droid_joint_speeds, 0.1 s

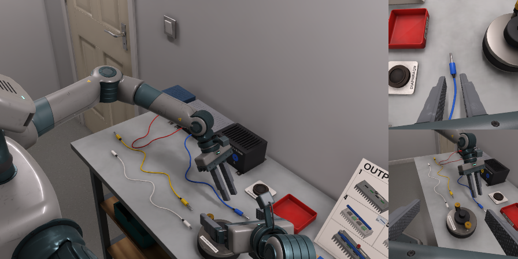R joints 25 60 14 131 -67 84 -8, 450 -281 291, 32 78 -53, 89 -44 -10, 128. L joints 91 20 -102 86 -78 48 -21, 673 -70 62, 8 -53 -84, -99 -15 0, 27. Torso joints 694. Base. Camera -30 -678 974, 54 61 -58, 77 -64 3

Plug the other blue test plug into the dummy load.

[0.00, 0.00, 0.00, 0.00, 0.00, 0.00, 0.00, 0.00, -0.05, -0.09, -0.01, -0.10, -0.02, -0.03, 0.00, 0.79, 0.000, 0.000, 0.000, 0.00]
